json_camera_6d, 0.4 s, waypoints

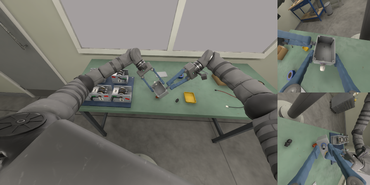R 201 -45 613, -77 58 27, -58 -46 -67, 30. L 125 -44 655, 63 75 19, -77 58 26, 69. Camera 571, 0 -63 -77
{"right": {"position": [0.201, -0.045, 0.613], "rotation": [0.263, 0.678, -0.686, -0.582, -0.456, -0.674], "gripper": 0.030}, "left": {"position": [0.125, -0.044, 0.655], "rotation": [-0.089, 0.313, -0.946, -0.771, 0.580, 0.264], "gripper": 0.069}}

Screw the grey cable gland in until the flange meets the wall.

{"right": {"position": [0.189, -0.036, 0.617], "rotation": [0.638, 0.729, 0.247, -0.053, 0.363, -0.930], "gripper": 0.030}, "left": {"position": [0.125, -0.044, 0.655], "rotation": [-0.093, 0.316, -0.944, -0.769, 0.580, 0.270], "gripper": 0.059}}
